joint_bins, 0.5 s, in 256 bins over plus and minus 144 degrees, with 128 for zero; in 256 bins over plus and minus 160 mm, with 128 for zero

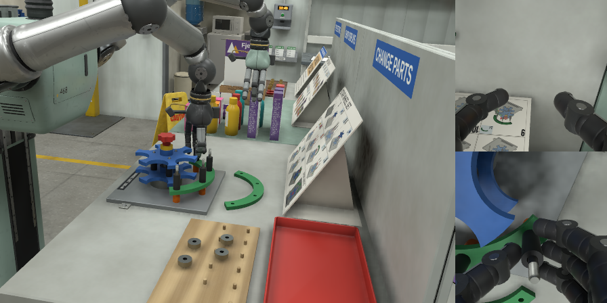R joints 115 -6 -110 92 -65 25 75, 451 110 80, -3 3 -100, -40 91 4, 17, tips 0 -17 144, 23 11 145, 0 17 147, -23 11 146. L joints 137 32 -139 83 -75 40 39, 589 327 215, 0 -1 -100, 0 100 -1, 41, tips 0 30 145, 23 -102 129, 0 -28 146, -23 -100 131. Torso joints 672. Base. Camera 704 -1021 495, -13 93 -34, 98 16 6

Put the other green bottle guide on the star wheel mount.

128 128 128 128 128 128 128 52 128 125 129 128 134 129 128 131 128 128 134 129 128 128 128 128 128 128 128 83 128 128 128 128 128 128 128 128 128 128 128 128 128 128 128 128
